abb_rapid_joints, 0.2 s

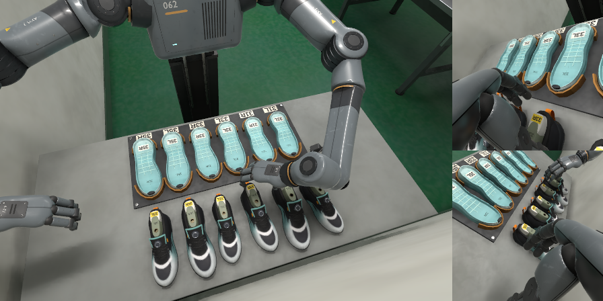R joints 33 79 -32 62 -67 91 82, 514 -465 233, -1 -14 -99, 9 99 -14, 73, tips 17 2 123, 28 91 125, 6 91 125, -17 91 121. L joints 64 43 -74 63 -60 79 73, 536 79 133, 2 -2 -100, 63 78 -1, 73, tips 17 -2 124, 28 -91 125, 6 -92 124, -17 -92 121. Torso joints 739. Base. Camera 755 -109 796, -47 15 -87, 29 96 1
T_ROB_R: MoveAbsJ [33.4,79.4,-32.2,62.5,-67.0,90.7,82.0], vmax, fine, tool0;
T_ROB_R: g_MoveTo 72.9;
T_ROB_R: Set_thumb [17.1,1.7,123.5];
T_ROB_R: Set_index [27.6,91.1,124.8];
T_ROB_R: Set_middle [5.6,91.1,124.7];
T_ROB_R: Set_ring [-16.6,91.2,121.0];
T_ROB_L: MoveAbsJ [63.9,43.2,-74.5,63.0,-59.7,79.1,73.2], vmax, fine, tool0;
T_ROB_L: g_MoveTo 73.1;
T_ROB_L: Set_thumb [16.8,-1.8,123.8];
T_ROB_L: Set_index [27.6,-91.3,124.8];
T_ROB_L: Set_middle [5.6,-91.5,124.5];
T_ROB_L: Set_ring [-16.6,-91.9,120.9];
Set_torso [738.9];
Set_base [0.0,0.0,0.0];

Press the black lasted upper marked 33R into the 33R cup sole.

T_ROB_R: g_MoveTo 72.7;
T_ROB_R: Set_thumb [17.0,2.0,123.5];
T_ROB_R: Set_index [27.6,91.5,124.8];
T_ROB_R: Set_middle [5.6,90.4,124.7];
T_ROB_R: Set_ring [-16.9,91.4,121.1];
T_ROB_L: MoveAbsJ [62.0,45.1,-72.5,65.4,-59.7,66.4,87.5], vmax, fine, tool0;
T_ROB_L: Set_thumb [16.9,-1.6,123.8];
T_ROB_L: Set_index [27.5,-90.8,124.8];
T_ROB_L: Set_middle [5.6,-91.7,124.5];
T_ROB_L: Set_ring [-16.6,-92.3,120.9];
